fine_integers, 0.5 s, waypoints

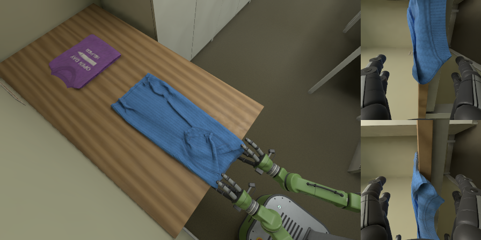R 597 -87 728, 100 4 -4, -4 0 -100, 126, tips 19 -74 146, 18 74 147, -18 74 147, -18 -74 147. L 589 108 727, 100 4 -4, -4 0 -100, 126, tips 19 74 147, 18 -74 147, -18 -74 147, -18 74 147. Base. Camera 672 289 1576, 26 -32 -91, -76 -65 1
59730,-8706,72803,-12577,12121,-11578,12610,1880,-7406,14626,1842,7398,14663,-1842,7414,14683,-1842,-7405,14698,58908,10778,72721,-12601,12028,-11612,12610,1858,7411,14679,1842,-7433,14663,-1842,-7428,14688,-1842,7364,14657,0,0,0

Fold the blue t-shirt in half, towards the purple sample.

59818,-8705,72819,-12575,12123,-11579,9045,1878,-6052,14849,1842,5607,14944,-1842,5671,14965,-1842,-5672,14979,58995,10781,72837,-12600,12027,-11614,8995,1858,5939,14949,1842,-5586,14952,-1842,-5590,14976,-1842,5569,14944,12,-10,1
